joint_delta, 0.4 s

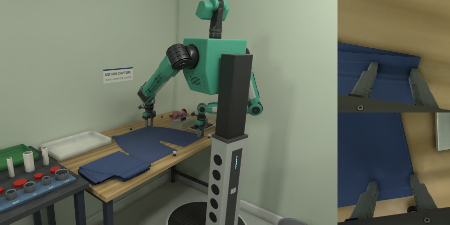R joints -9 28 -42 114 14 -89 34, 281 -160 14, -1 0 -100, 23 -97 0, 50. L joints 49 4 -69 42 49 -71 52, 664 56 15, 0 0 -100, 24 -97 0, 50. Torso joints 852. Base. Camera -1025 1128 702, 77 -58 -27, -59 -80 3

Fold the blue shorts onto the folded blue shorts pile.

R502497499495502497499494 L499499500496500502497494 B500500500
